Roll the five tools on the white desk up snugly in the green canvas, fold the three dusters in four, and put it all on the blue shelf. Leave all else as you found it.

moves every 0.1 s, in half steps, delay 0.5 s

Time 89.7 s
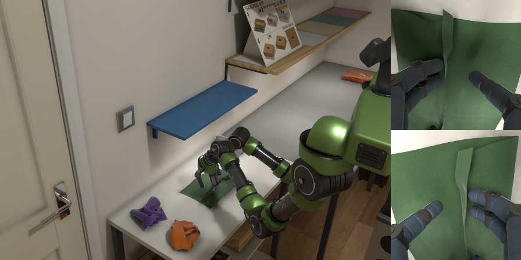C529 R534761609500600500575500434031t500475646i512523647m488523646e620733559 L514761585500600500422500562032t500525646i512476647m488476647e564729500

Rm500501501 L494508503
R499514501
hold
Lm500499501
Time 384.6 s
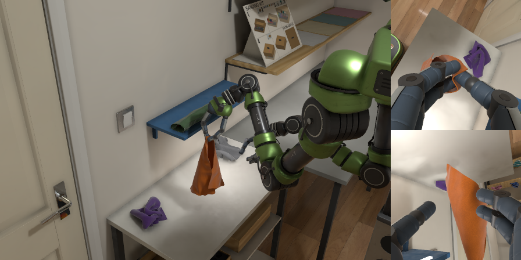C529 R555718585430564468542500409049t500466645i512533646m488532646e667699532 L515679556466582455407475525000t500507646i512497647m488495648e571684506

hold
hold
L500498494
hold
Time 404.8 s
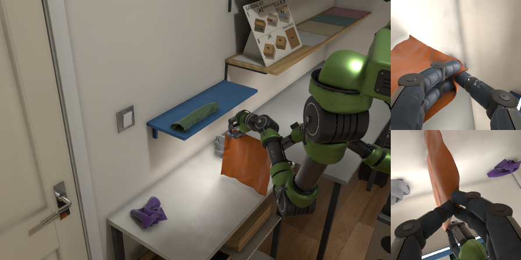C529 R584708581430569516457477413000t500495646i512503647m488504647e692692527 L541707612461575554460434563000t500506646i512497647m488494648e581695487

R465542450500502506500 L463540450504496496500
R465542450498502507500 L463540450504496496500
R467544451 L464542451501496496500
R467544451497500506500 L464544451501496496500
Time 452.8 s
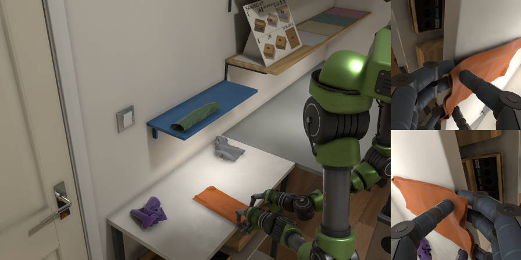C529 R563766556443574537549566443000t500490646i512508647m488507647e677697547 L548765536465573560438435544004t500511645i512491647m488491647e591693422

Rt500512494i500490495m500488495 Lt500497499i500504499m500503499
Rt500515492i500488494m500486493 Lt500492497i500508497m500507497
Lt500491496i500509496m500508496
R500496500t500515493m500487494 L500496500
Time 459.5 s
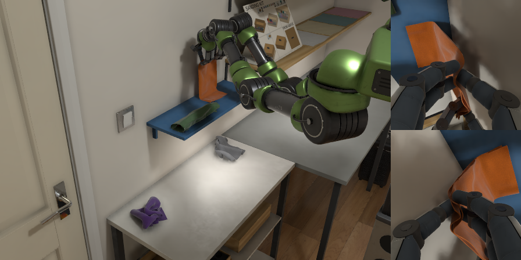C529 R524642673473592528539537416000t500493646i512504648m488505648e596651596 L510640654493591542438463569000t500508646i512496648m488496648e554628542

hold
L502498490
hold
hold
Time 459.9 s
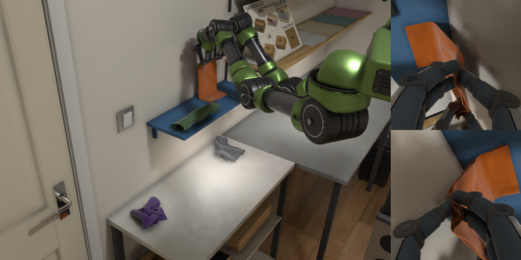C529 R524642673473592528539537416000t500493646i512504648m488505648e596651596 L510641654493590542438463569000t500508646i512496648m488496648e553628542

hold
R506482492 L504480490
R511464489501500501500 L510462487501500501500
R516442485504502501500 L516442482
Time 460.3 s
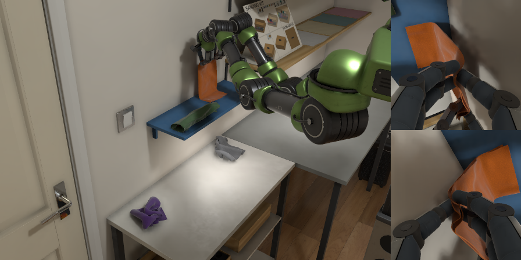C529 R524642673472592528539537416000t500493646i512504648m488505648e596651596 L510641653493590542438463569000t500508646i512496648m488496648e554629542

R522430482 L522432479503500503500
R527426476504504501500 L526428475503500503500
R532428472504504501500 L530428471503500503500
R540438467 L540438464503500503500
R549450461501504501500 L549450458
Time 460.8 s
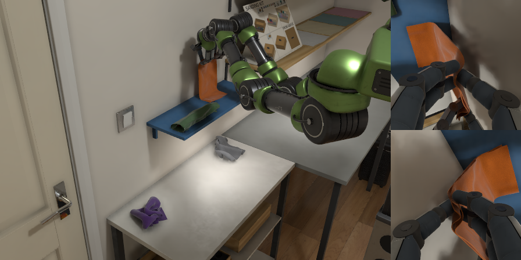C529 R525639672472592528539538416000t500493646i512504648m488505648e595650597 L511638652493590542438463569000t500508646i512496648m488496648e554629542

R557462453500506500500 L557464450
R564474449500506500500 L565472446
R569482445 L569484442
R570490443500504500500 L570490440t500491496i500508496m500508496
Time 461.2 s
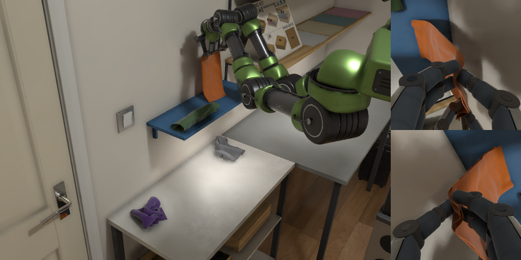C529 R529628669472591531537540416000t500493646i512504648m488505648e594648597 L515627649491589544439461568000t500508646i512496648m488496648e556629542

R572496445 L570496440t500492497i500507497m500507497
R572502445500504500500 L572500442t500491496i500508496m500508496
R569508447 L567506443t500490496i500509496m500509496
R563514450500504497500 L565514446t500489495i500510496
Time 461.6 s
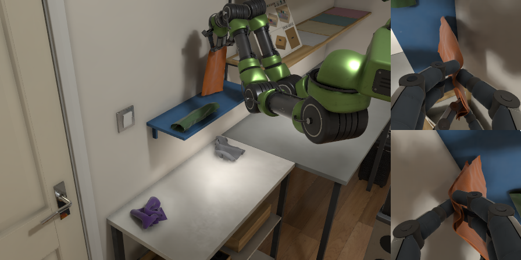C529 R537622663472591532535541416000t500493646i512504648m488505648e595651596 L524622643491589545439460568000t500508646i512496648m488496648e560635542

R553528457 L555528453t500488494i500511495m500510495
R542540465 L544540460t500487494m500511495
R526554478 L529552472t500486493i500512494
R511562492 L513560485t500486494
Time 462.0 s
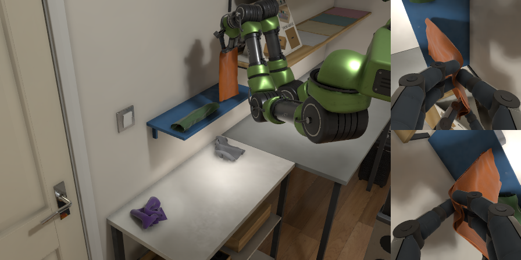C529 R548622654472590533533541415000t500493646i512504648m488505648e598656594 L535621634491589545439459568000t500508646i512496648m488496648e566643540

R493562507500500500500 L493560501
R474556519500498500500 L476556515
R457548533500496500500 L457546528
R446538542500496500500 L444538537
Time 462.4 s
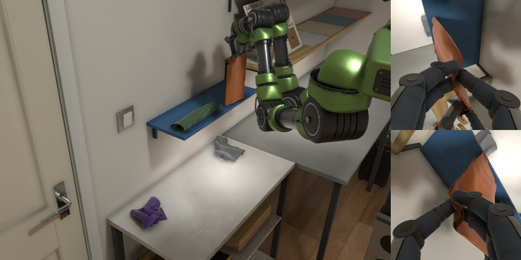C529 R556626648473590533533541415000t500493646i512504648m488505648e602663591 L543626628491589545439460568000t500508646i512496648m488496648e570651537

R437530547500494500500 L434528544
R434522550 L429520547
R434516550500494500500 L431512547
R437510547501494501500 L434508544
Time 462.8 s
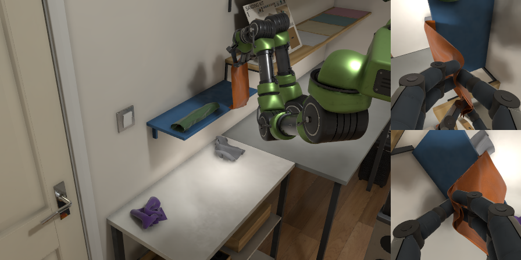C529 R555635649473591533533541415000t500493646i512504648m488505648e605668588 L543635629491589544439460568000t500508646i512496648m488496648e570656534

R443506542 L441506540
R453504535501496501500 L449502533
R467502524 L464500521
hold
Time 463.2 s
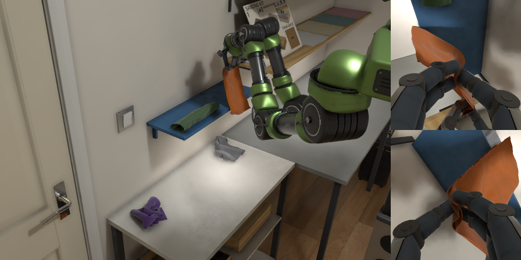C529 R545640657472591531536540416000t500493646i512504648m488505648e603666590 L533639636491589544439460568000t500508646i512496648m488496648e565652536

hold
hold
hold
hold
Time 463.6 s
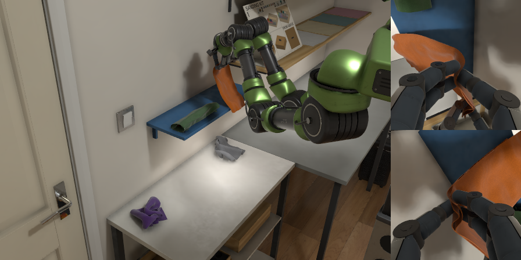C529 R536641663471591531538540417000t500493646i512504648m488505648e601662592 L524641642491589544439460568000t500508646i512496648m488496648e561646537

hold
hold
R497500500 L494498497
R494500503 L492498500
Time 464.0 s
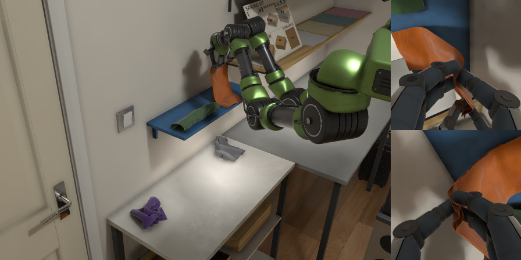C529 R535642664471591531539540417000t500493646i512504648m488505648e601661592 L523641643491589544439460568000t500508646i512496648m488496648e560646538

R490500507 L487498504
R486500508 L484500507
R484500510 L482500507
R484500510 L482500507
R486500508 L486500505
R490500507 L489498503
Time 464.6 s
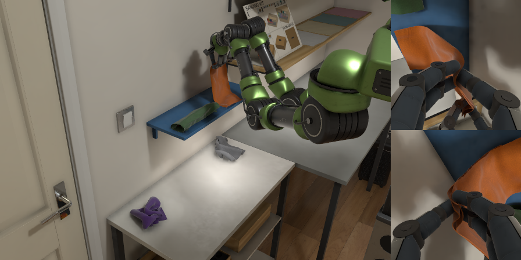C529 R534642665471591531539540417000t500493646i512504648m488505648e601661592 L522641644491589544439460568000t500508646i512496648m488496648e560645538

L493498501
R497498500
hold
hold
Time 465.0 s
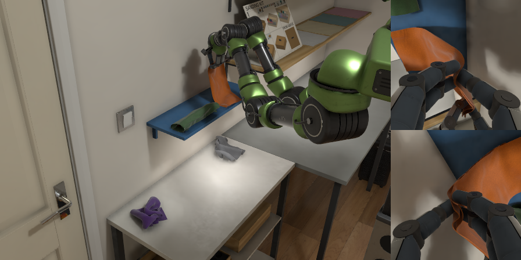C529 R532642667471591531539540417000t500493646i512504648m488505648e600659593 L520641646491589544439460568000t500508646i512496648m488496648e559643538

hold
hold
hold
R496504501 L494504497
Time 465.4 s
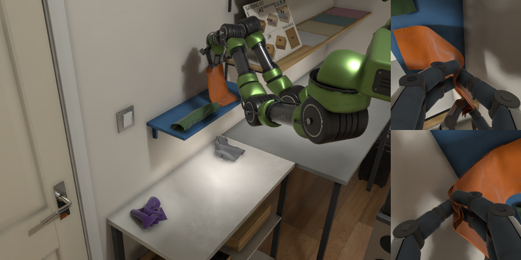C529 R531642668471591531539540417000t500493646i512504648m488505648e599659593 L519641646491589544439460568000t500508646i512496648m488496648e558642539

R490512507 L489512503
R483522511 L482522507
R477530517500498500500 L476530512
R474536519 L474534514
R474538519 L473538515
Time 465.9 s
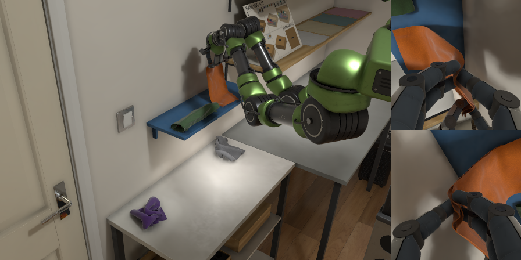C529 R530642668471591531539541417000t500493646i512504648m488505648e599659593 L519641646491589544439460568000t500508646i512496648m488496648e558642539

R476542518500498500500 L474540514
R480544514 L476544512
R481546512500498500500 L477544511
R483546511501498501500 L479544510
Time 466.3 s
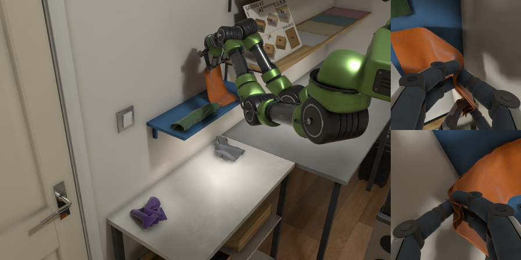C529 R527646670471591530539540417000t500493646i512504648m488505648e599658593 L516645649491589544439460568000t500508646i512496648m488496648e557642538

R486540508 L482538507
R490532507501498501500 L486530505
R493520504 L490518501
hold
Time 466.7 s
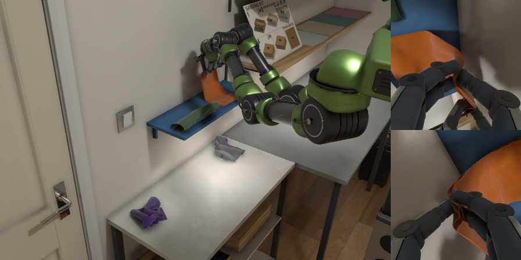C529 R523653673470591530540540418000t500493646i512504648m488505648e599659593 L512652651491589544439460568000t500508646i512496648m488496648e556641538

hold
hold
hold
R503500497 L500500494
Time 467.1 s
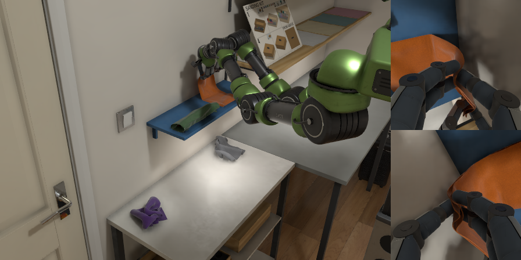C529 R521659674470591530541540418000t500493646i512504648m488505648e600660593 L510658653491589544439460568000t500508646i512496648m488496648e555640538

R506508494 L502508493500498500500
R510518490501498499500 L506518489503496500500
R517526486503498500500 L512526486503494500500
R522532482504498501500 L516530482504492501500
R526532478506498503500 L523532478504492504500
R532532475506496503500 L529530475504494504500
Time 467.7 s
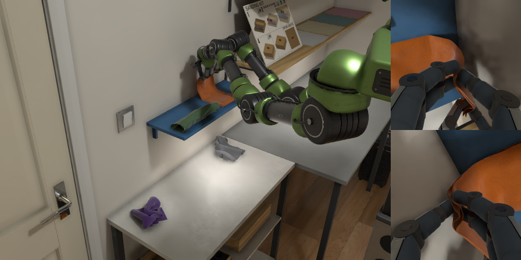C529 R521659675469590530541541418000t500493646i512504648m488505648e600660593 L510658653491589544439460568000t500508646i512496648m488496648e555640538

R536530471506496503500 L533528471504496504500t500489496i500509496m500509496
R539528468506496503500 L534526469506496503500t500492497i500507497m500507497
R539526468506496503500 L536528468506496503500
R539526468506496503500 L536528468507496504500
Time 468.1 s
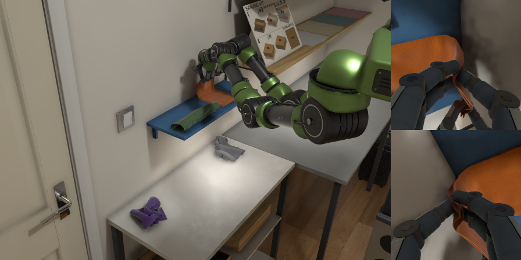C529 R523663673469590531542542419000t500493646i512504648m488505648e603665590 L511662652489589545437459566000t500508646i512496648m488496648e557647536

R537528469507496504500 L534530469506494506500
R536532471507496504500 L533530471506492506500
R534534469507496504500 L533532471506492506500
R533534471507496504500 L533532471506492506500
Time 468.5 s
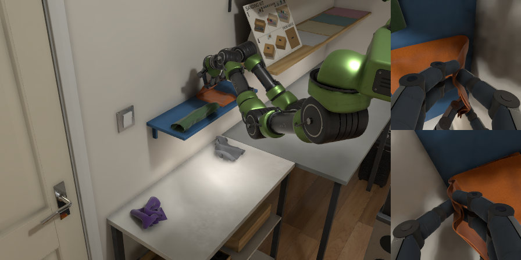C529 R529668669467588533543545422000t500493646i512504648m488505648e609673586 L516667648486587547436456563000t500508647i512496648m488496648e561656532

R533532471507496504500 L532534472506494506500
R530530474507496504500 L529532475506494506500
R527528476 L526528478
R523522481504498504500 L522522482506496503500
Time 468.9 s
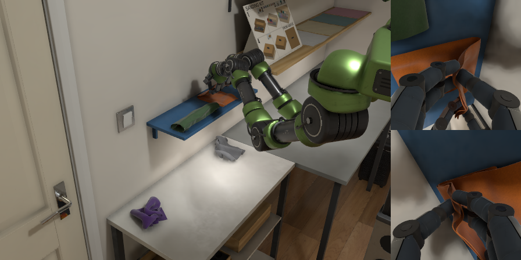C529 R534673665464586535543549424000t500493646i512504648m488505648e615680580 L522672644482585549435452559000t500508647i512496648m488496648e566664527

R516514485 L514514486
hold
hold
hold
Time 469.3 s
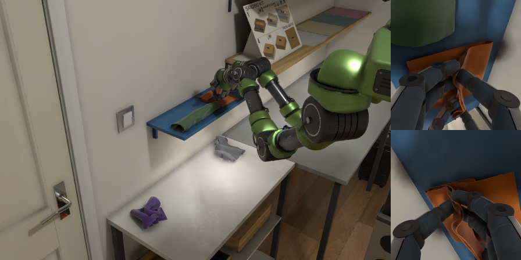C529 R539678661461584537544553427000t500493646i512504648m488505648e622686575 L526677641478583551435448555000t500508646i512496648m488496648e570670523

hold
hold
hold
hold
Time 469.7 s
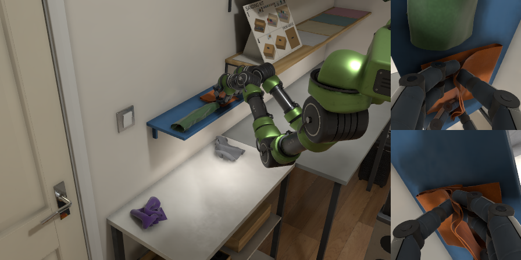C529 R541680659460583538543554428000t500493646i512504648m488505648e624688573 L528680639476582552435447554000t500508646i512496648m488496648e571673521

L503496497
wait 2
R490480504499502499500 L490480504499502499500
R480460511496504496500 L479460512496504496500
R469438519492506494500 L467438521492508494500
R461426523490508493500 L461426523490510493500
R463414525489510491500 L461414523489512491500
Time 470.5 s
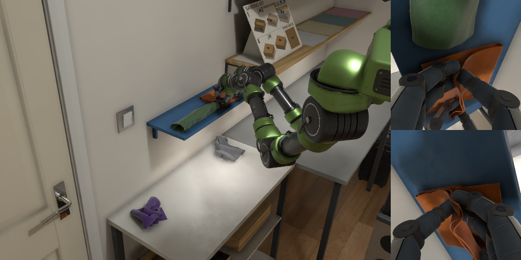C529 R542681659460583538543554428000t500493646i512504648m488505648e624688573 L529680639476582552435447554000t500508646i512496648m488496648e571673521

R466404522489510491500 L467404521492512491500
R474396517489510494500 L473396515490512493500
R481390510490510496500 L480392508493512493500
R491390503490510496500 L490390501492510494500
